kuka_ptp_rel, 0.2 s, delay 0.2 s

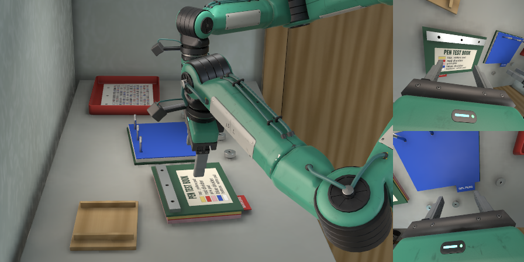R joints 57 46 -65 98 69 -92 34, 589 -265 88, -1 3 -100, 22 -97 -3, 75. L joints 46 32 -52 105 65 -86 69, 571 85 113, 9 -38 -92, 21 -90 39, 75. Torso joints 710. Base. Camera 539 1274 668, 2 -92 -39, -100 -4 3

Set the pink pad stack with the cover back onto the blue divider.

R: PTP_REL {A1 -0.41, A2 -4.10, A3 0.84, A4 -1.33, A5 1.89, A6 2.03, A7 1.91}
L: PTP_REL {A1 -1.00, A2 1.46, A3 0.35, A4 0.34, A5 0.31, A6 0.82, A7 -1.08}
SET_torso({t1 -1.4})
